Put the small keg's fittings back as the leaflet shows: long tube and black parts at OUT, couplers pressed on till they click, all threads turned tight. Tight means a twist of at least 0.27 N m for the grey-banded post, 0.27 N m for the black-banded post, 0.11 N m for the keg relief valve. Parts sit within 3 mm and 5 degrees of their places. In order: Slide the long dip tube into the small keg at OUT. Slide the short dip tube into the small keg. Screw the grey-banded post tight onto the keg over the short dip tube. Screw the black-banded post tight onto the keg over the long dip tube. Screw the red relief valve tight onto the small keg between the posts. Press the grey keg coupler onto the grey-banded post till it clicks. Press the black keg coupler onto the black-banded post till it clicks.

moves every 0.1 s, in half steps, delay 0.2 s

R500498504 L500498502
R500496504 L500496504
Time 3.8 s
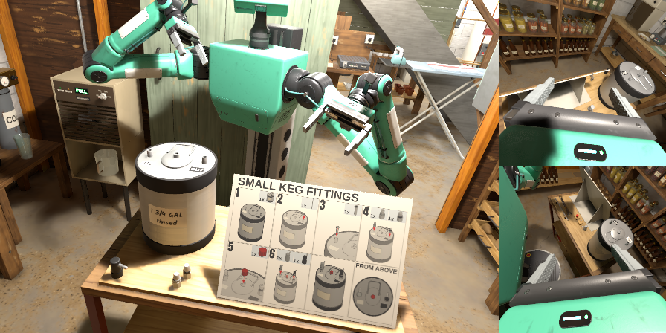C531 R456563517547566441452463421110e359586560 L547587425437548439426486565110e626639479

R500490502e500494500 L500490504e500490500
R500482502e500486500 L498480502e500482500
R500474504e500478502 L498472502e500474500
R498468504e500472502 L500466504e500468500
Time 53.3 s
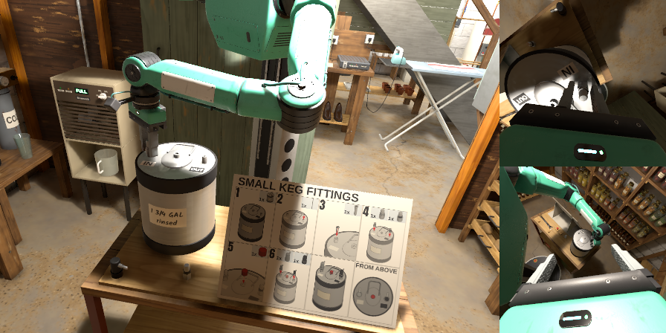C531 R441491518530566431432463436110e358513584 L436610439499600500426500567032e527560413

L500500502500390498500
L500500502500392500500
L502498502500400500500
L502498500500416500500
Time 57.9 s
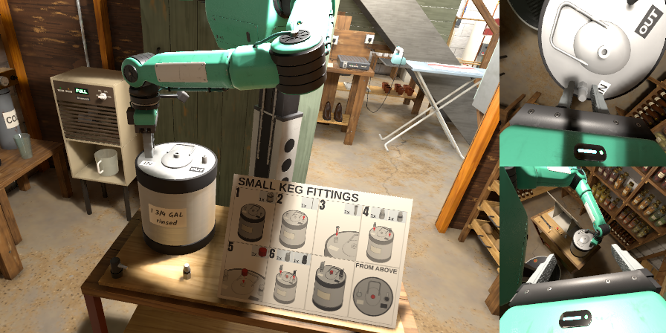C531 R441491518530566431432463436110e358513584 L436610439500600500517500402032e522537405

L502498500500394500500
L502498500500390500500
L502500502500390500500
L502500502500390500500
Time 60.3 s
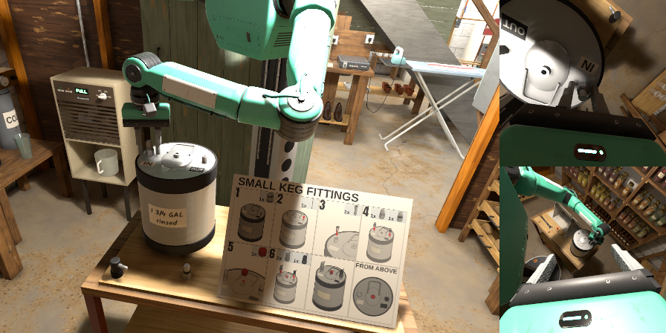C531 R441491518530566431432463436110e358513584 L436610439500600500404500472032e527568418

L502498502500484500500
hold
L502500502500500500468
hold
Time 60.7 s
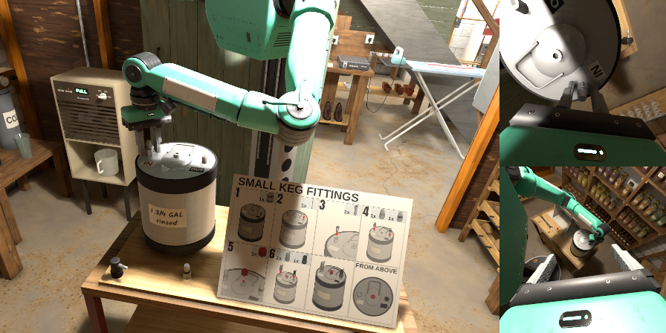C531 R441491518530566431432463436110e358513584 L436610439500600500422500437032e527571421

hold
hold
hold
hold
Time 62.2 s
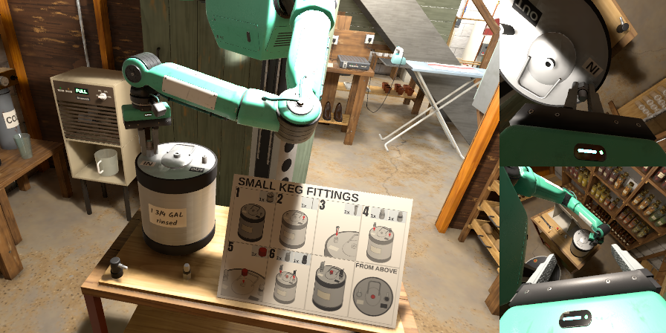C531 R441491518530566431432463436110e358513584 L436610439500600500405500469018e527569419

L502500502500610502500
L502500502500610500500
L502500502500610502500
L502500502500610502500
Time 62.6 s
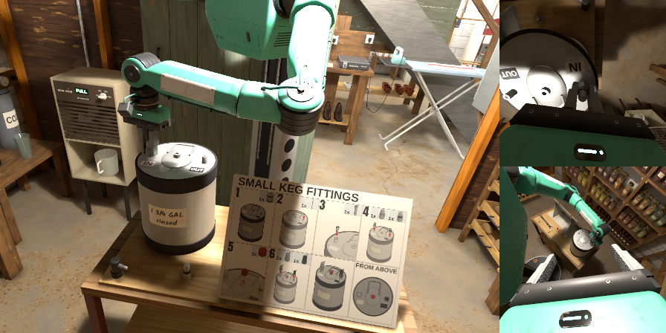C531 R440491518530566431432463436110e358513584 L436610439500600500413500548018e526562415

L502500502500610500500
L502500502500610502500
L502500502500610502500
L502500502500610502500
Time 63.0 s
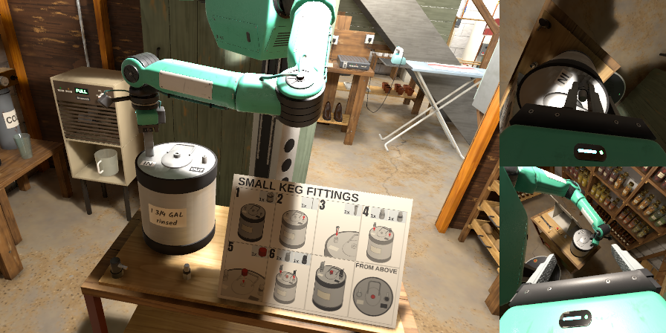C531 R441491518530566431432463436110e358513584 L436611439500600500478500597018e525556411

L502500500500610502500
L502500500500610502500
L502500500500610502500
L502500500500610500500
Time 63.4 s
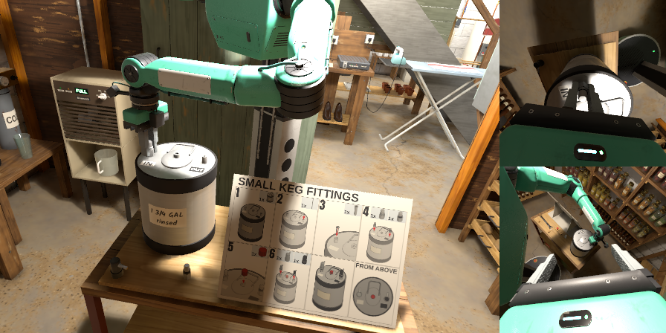C531 R441491518530566431432463436110e358513584 L436611440500600500557500582018e525550409

L502500500500610500500
L502500500500610502500
L502500500500610502500
L502500500500610502500
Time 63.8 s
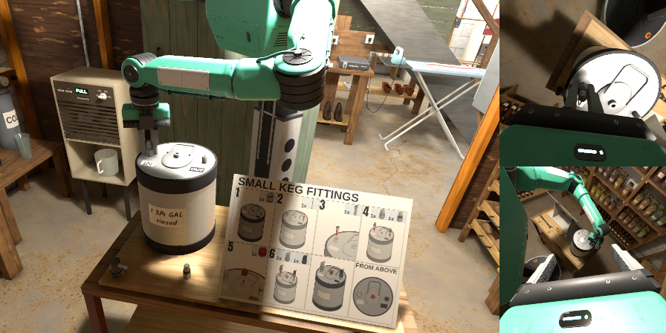C531 R441491518530566431432463436110e358513584 L436611440500600500599500513018e524545407

L502500500498610502500
L500500500498610502500
L500500500500610502500
L500500500500600502500
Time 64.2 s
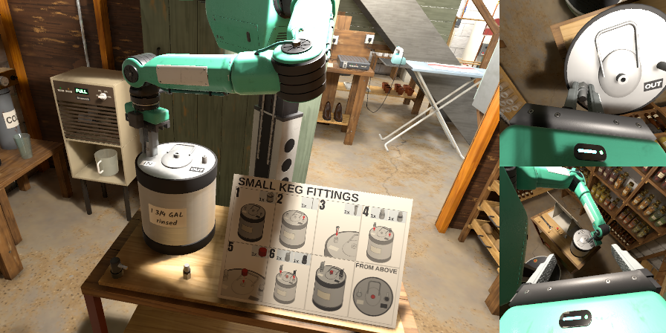C531 R441491518530566431432463436110e358513584 L437611440500600500576500435018e523541406

L500500500500584502514
L500500500500550502500
hold
hold
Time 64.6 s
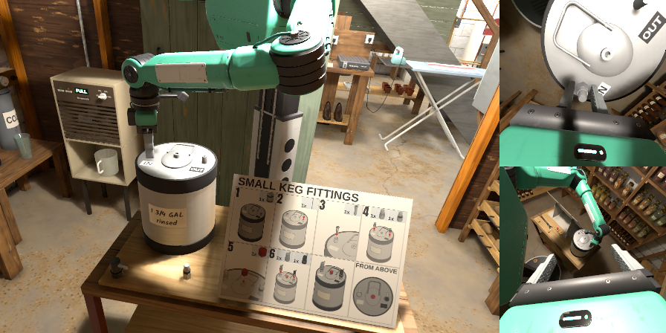C531 R441491518530566431432463436110e358513584 L436611439500600500518500402032e522537405

L502496502500494500500
L502498502500464500500
L502498502500432500500
L502498502500408500500
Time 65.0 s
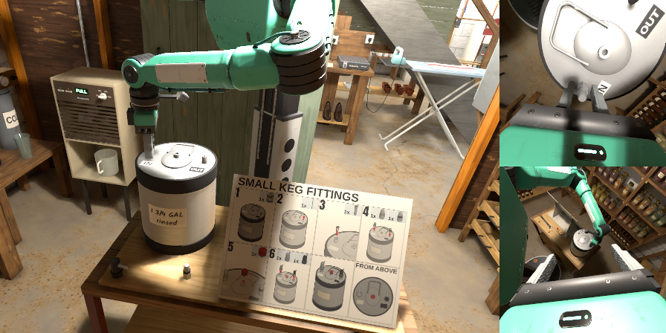C531 R441490518530566431432463436110e358513584 L436611439500600500520500402032e522537405

L502500502500394500500e498514504
L500498502500390498500
L500498502500390498500
L502498502500390500500
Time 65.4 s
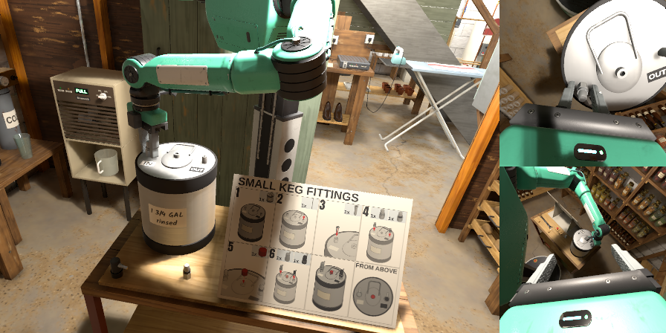C531 R441491518530566431432463436110e358513584 L436611439500600500579500439032e523540405

L502500502500390500500
L502498500500390500500
L502498500500390500500
L502500502500390500500
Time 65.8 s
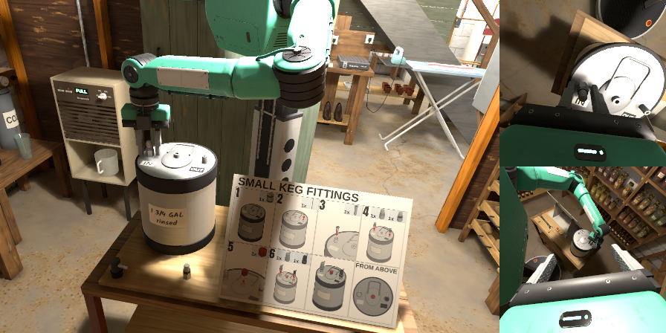C531 R441491518530566431432463436110e358513584 L436611439500600500598500518032e523544407

L500500502500390500500
L502498502500390500500
L502498502500390500500
L502498502500390498500
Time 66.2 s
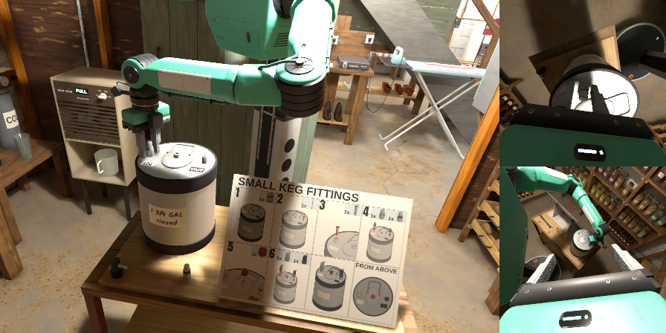C531 R441491518530566431432463436110e358513584 L436611439500600500553500585032e525549408

L502498502500390498500
L500498502498390500500
L502500502498390500500
L502500500500388500500
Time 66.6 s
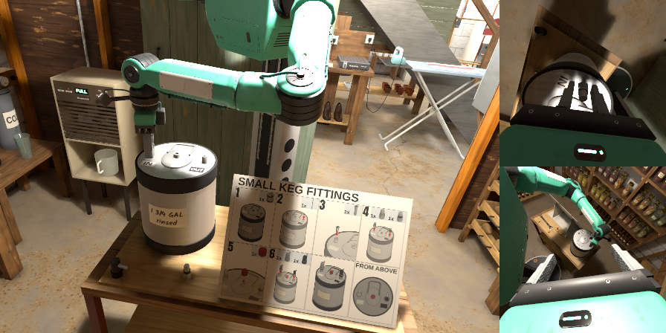C531 R441491518530566431432463436110e358513584 L436611439500600500473500596032e526554411

L502498500500390500500
L502498502500390500500
L500498502500390500500
L502500502500390498500
